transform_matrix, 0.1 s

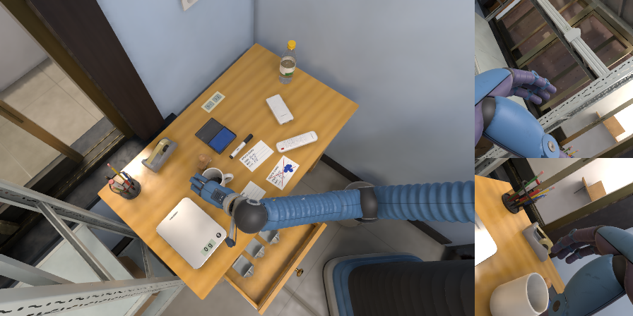R 796 -432 915, 10 -39 -92, 82 -48 30, 115, tips 15 -23 140, 23 107 142, 6 107 142, -11 108 137. L 722 56 1136, 36 -92 17, -93 -36 4, 116, tips 15 27 139, 23 -111 142, 6 -111 142, -11 -111 137. Camera 698 -185 1788, 1 -38 -92, -100 8 -4
right matrix: 0.557 0.824 0.102 0.796 0.785 -0.482 -0.389 -0.432 -0.271 0.297 -0.916 0.915; gripper: 0.115; thumb: 0.015 -0.023 0.140; index: 0.023 0.107 0.142; middle: 0.006 0.107 0.142; ring: -0.011 0.108 0.137
left matrix: -0.027 -0.931 0.363 0.722 0.174 -0.362 -0.916 0.056 0.984 0.038 0.172 1.136; gripper: 0.116; thumb: 0.015 0.027 0.139; index: 0.023 -0.111 0.142; middle: 0.006 -0.111 0.142; ring: -0.011 -0.111 0.137

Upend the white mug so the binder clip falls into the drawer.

right matrix: 0.520 0.853 -0.035 0.809 0.747 -0.475 -0.465 -0.424 -0.414 0.216 -0.884 0.906; ring: -0.011 0.107 0.137
left matrix: -0.028 -0.932 0.362 0.722 0.174 -0.361 -0.916 0.055 0.984 0.037 0.172 1.136
